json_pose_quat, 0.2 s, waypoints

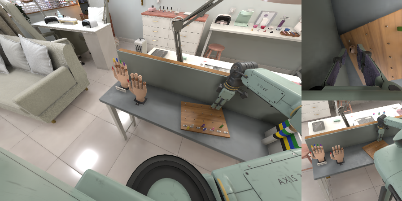R 759 -200 59, 7 -1 -100, -97 22 -7, 29. Base. Camera 229 28 565, 62 23 -75, 35 -93 0
{"arm": {"position": [0.759, -0.200, 0.059], "rotation": [0.024, -0.625, 0.780, -0.026], "gripper": 0.029}, "base": [0.000, 0.000, 0.000]}

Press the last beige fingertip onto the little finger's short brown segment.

{"arm": {"position": [0.759, -0.200, 0.045], "rotation": [0.024, -0.625, 0.780, -0.025]}}
